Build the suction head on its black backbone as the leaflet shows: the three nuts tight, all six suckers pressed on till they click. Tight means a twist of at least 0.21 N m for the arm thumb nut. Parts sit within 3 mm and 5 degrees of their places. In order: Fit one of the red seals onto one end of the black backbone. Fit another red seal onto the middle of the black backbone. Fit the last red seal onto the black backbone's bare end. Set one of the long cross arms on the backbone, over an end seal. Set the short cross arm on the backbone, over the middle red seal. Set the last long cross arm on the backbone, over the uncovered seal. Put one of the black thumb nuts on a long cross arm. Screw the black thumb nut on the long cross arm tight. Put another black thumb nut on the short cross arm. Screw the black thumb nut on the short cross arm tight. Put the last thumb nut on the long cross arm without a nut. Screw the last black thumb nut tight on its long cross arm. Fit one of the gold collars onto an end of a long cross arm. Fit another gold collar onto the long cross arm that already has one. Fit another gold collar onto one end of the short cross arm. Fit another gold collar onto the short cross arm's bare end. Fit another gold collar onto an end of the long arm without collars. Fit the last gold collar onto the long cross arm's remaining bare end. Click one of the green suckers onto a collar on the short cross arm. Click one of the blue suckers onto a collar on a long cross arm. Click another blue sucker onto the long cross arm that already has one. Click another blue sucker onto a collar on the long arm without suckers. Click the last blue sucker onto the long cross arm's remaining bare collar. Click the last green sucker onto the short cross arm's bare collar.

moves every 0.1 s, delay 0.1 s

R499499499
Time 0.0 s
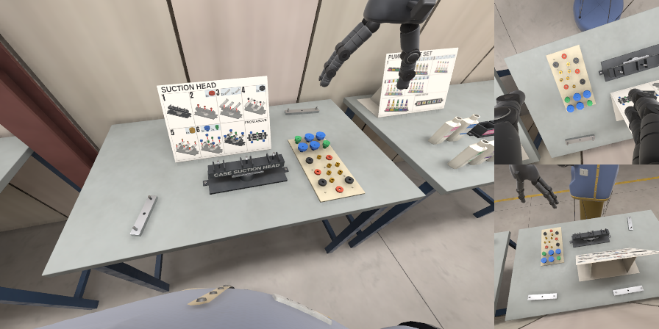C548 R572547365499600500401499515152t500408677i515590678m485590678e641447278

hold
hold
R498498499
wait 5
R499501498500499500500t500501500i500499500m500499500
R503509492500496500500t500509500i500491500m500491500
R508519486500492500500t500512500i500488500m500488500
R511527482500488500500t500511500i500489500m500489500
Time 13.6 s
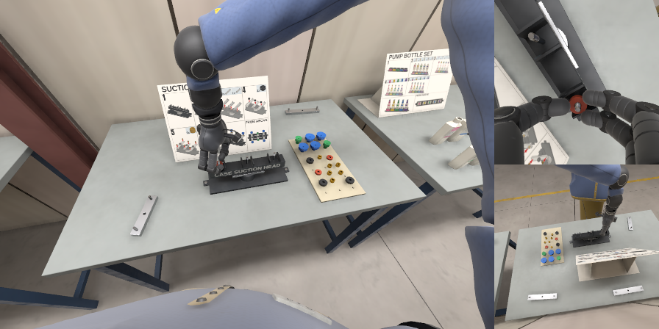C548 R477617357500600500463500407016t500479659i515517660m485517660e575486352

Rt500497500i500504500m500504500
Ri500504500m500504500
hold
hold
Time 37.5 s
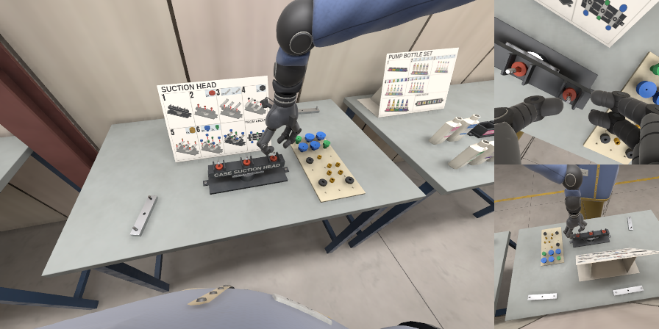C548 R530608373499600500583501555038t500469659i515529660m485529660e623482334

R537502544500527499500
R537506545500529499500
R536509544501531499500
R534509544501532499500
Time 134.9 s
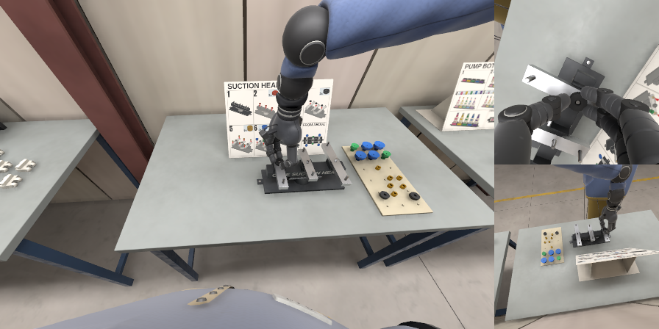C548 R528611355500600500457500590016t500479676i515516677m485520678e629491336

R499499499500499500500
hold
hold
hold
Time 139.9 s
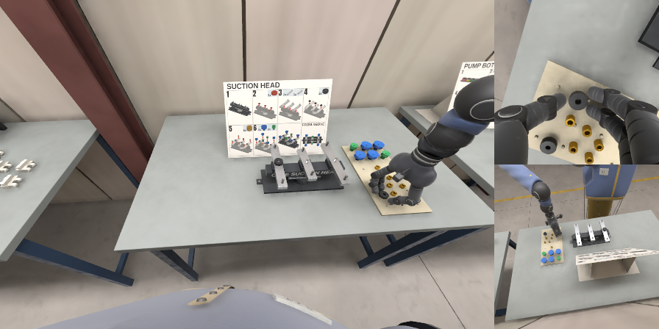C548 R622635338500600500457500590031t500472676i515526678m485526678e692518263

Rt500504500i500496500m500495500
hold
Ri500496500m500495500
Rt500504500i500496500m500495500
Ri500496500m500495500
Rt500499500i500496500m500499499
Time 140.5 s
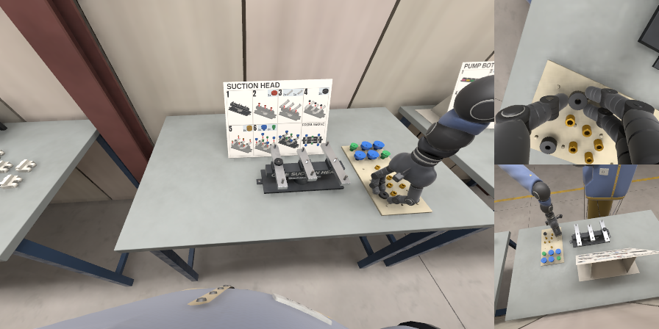C548 R622635338500600500457500590022t500477676i515521678m485520679e692518263

Rt500501500i500499500m500498499
Rt500506498i500497499m500496498
Rt500510497i500496498m500494498
Rt500507498i500497499m500495499
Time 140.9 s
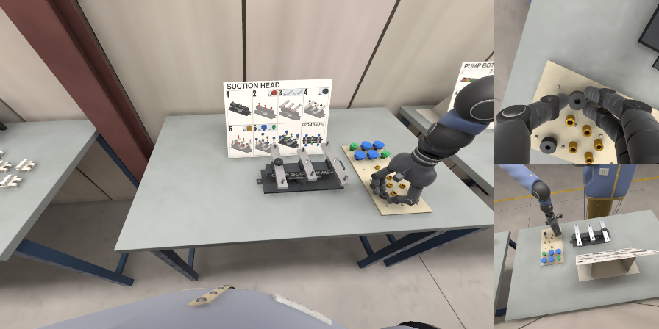C548 R622635338500600500457500590020t500477676i515520678m485520678e692518263

Rt500506498i500496498m500494498
hold
Rt500506498
Ri500495499
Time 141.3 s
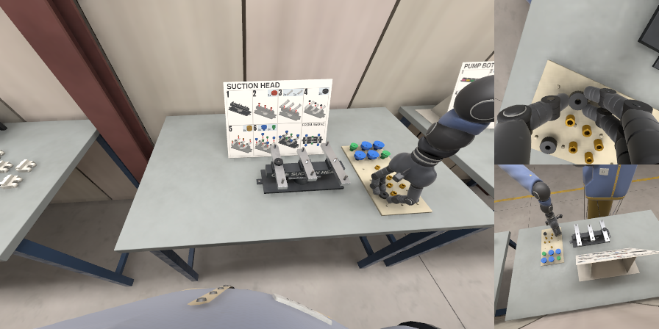C548 R622635338500600500457500590020t500478676i515520677m485520678e692518263

Rt500507498
R498496500
R498492500m500493498
R499486499500498500500
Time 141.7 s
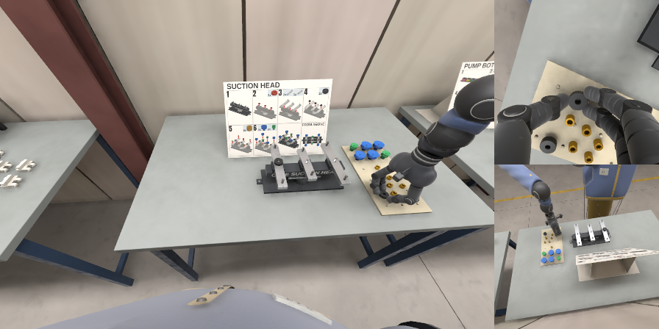C548 R621633339500600500457500590020t500478676i515520678m485520678e692518263

R499480499500494500500i500494498
R497473499500485500500t500508497e498489494
R495467500499472500500
R492464502499463499500t500509497m500493498
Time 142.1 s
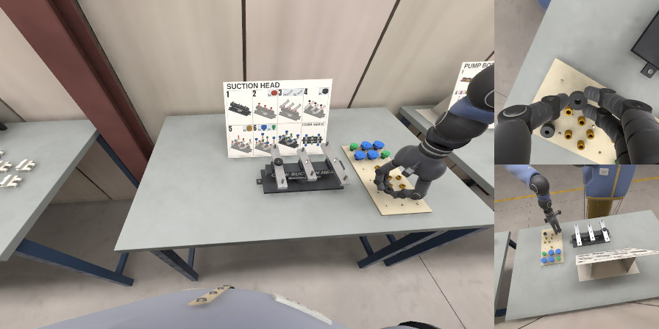C548 R621623339499600501438499578019t500478676i515520678m485520678e691513261

R490467503499460499500i500494498m500492498e496484501
R487471504500460500500e494483502
R485475503499460500500
R482477504499460500500
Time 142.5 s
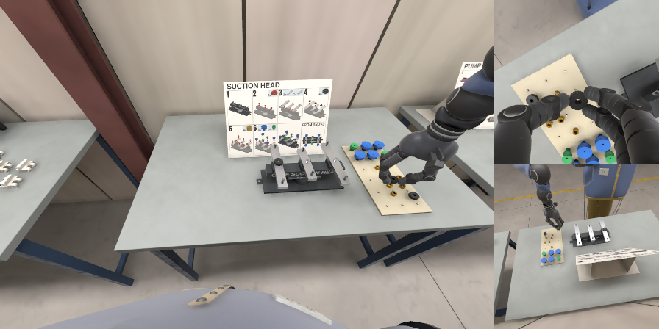C548 R616611340500600500405500531019t500478676i515520678m485520678e688505263

R480481505499460500500e491485512
R479484506500460500500e490484513
R478486506500460500500e490485513
R477488505500460500500e490487514
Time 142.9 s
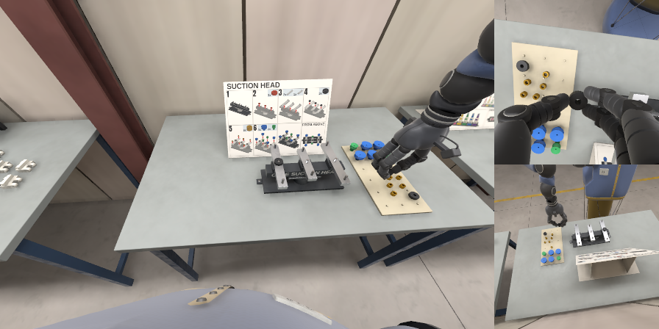C548 R608604342500600500404500473019t500478676i515520678m485520678e683498269

R477491505499460500500e490489515
R476493506499460500500e491490516
R476494506500459501500e489490515
R476495506500460501500e489490515
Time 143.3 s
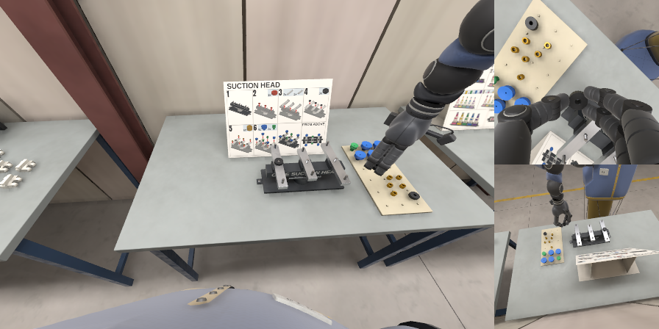C548 R598601345500600500436500423019t500478676i515520678m485520678e678491277

R477496505500460500500e489492516
R476498506500460500500e488493518
R476499506500460501500e488493517
R475499506500460501500e488493517
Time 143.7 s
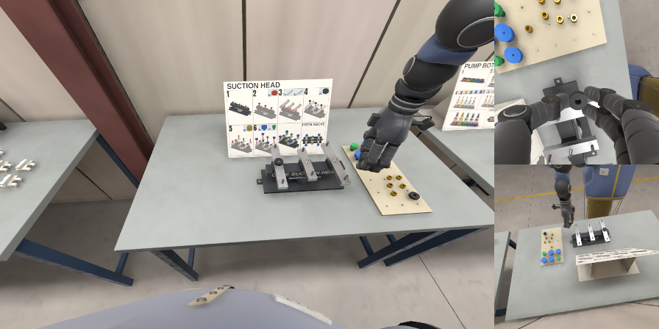C548 R589601348500600500489500401019t500478676i515520678m485520678e671486285

R475499506500459500500e487494518
R475499506500460500500e486495518
R475499506500460501500e486494517
R474499506500460501500e485493518
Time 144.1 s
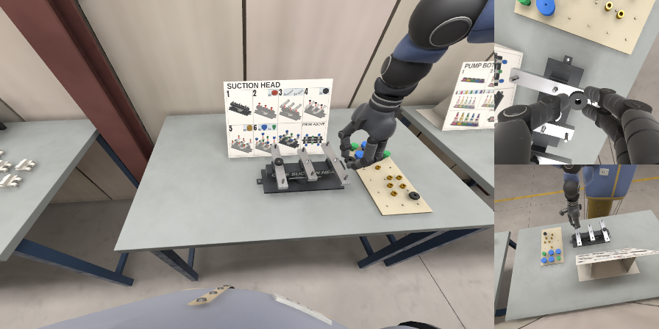C548 R579601350500600500546500411019t500478676i515520678m485520678e664482293

R474500506500460500500e484494519
R472501507500460500500e482495520
R471500508500460501500e482495519
R469500508500460501500e480495521
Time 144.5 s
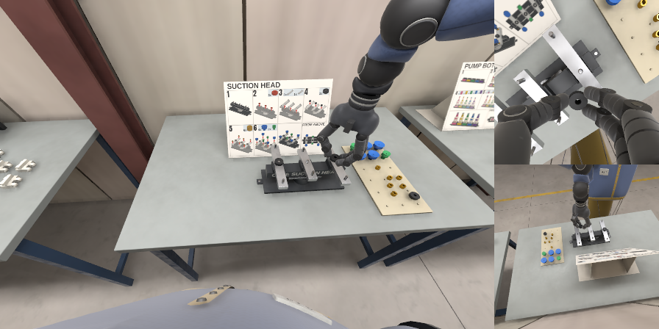C548 R568602354500600500588500452019t500478676i515520678m485520678e655478302

R468501508500460500500e478495523
R468503507500463500500e477497523
R471506507500469501500e480499520
R480505505500479501500e487501514
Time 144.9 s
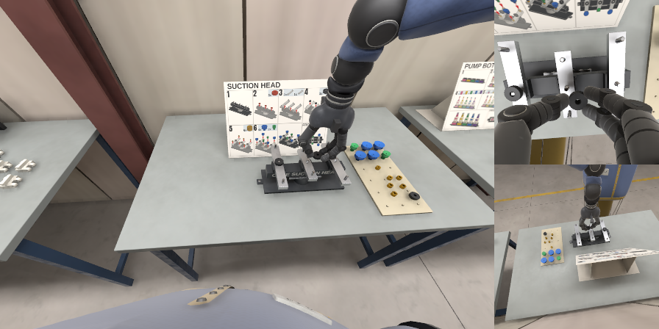C548 R555603357501600500600499503019t500478676i515520678m485520678e644475312

R490502502
hold
hold
R499499499500500500500
